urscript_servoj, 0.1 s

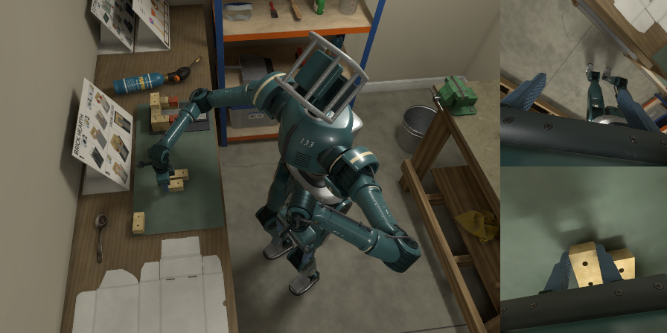R joints 53 48 -61 84 66 -88 55, 501 -312 38, 0 -1 -100, -41 -91 1, 39. L joints 123 66 -91 114 116 -111 52, 353 297 377, 0 0 -100, 0 -100 0, 110. Torso joints 474. Base. Camera 777 664 1478, -35 -48 -80, -83 56 2
servoj([0.9334, 0.8349, -1.0657, 1.4677, 1.1554, -1.5346, 0.9592]) # right
rq_move(166) # right
servoj([2.1506, 1.1556, -1.5797, 1.9832, 2.0160, -1.9432, 0.9118]) # left
rq_move(0) # left
set_torso([0.474])
set_base([0.000, 0.000, 0.0000])

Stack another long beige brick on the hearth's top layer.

servoj([0.9446, 0.8415, -1.0587, 1.4824, 1.1638, -1.5543, 0.9643]) # right
rq_move(189) # right
servoj([2.1509, 1.1565, -1.5795, 1.9840, 2.0162, -1.9434, 0.9118]) # left
set_base([0.000, 0.000, -0.0001])
